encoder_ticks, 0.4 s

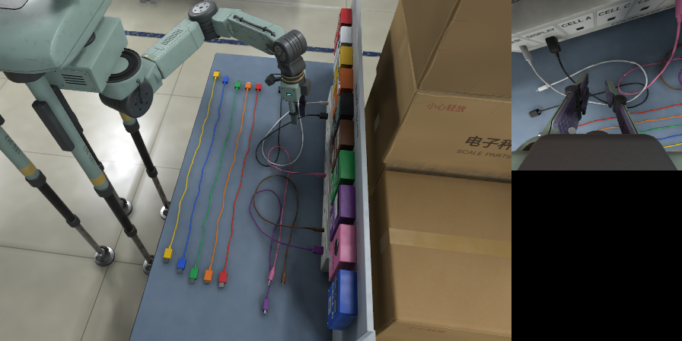R joints -68 94 74 110 -94 -95 -28, 710 98 110, 17 -4 -98, -25 -97 -1, 28. Torso joints 610. Base. Camera 693 -717 975, -8 56 -82, 99 14 0
1272,3118,2892,3296,975,969,1734,28,610,0,0,2048

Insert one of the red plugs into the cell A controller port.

1352,3112,2885,3381,954,977,1728,28,611,0,0,2048
